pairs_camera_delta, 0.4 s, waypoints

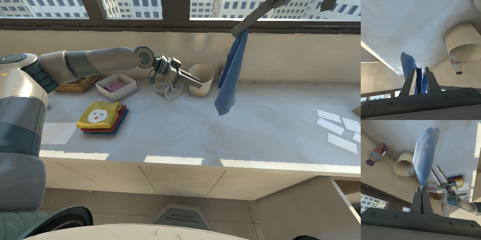R 198 -314 425, -54 14 83, -65 56 -51, 3. L 82 -176 573, 84 23 49, -19 -72 66, 31. Base. Head 6 48. Camera 522, 0 -67 -74

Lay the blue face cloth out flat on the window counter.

R: position x=+0 y=+0 z=+0 rotation rx=+0.0 ry=-0.1 rz=-0.1 grip=-3 | L: position x=+53 y=-4 z=+20 rotation rx=-0.1 ry=-0.5 rz=+0.7 | base forward=+0 left=+0 turn_left=+0.0
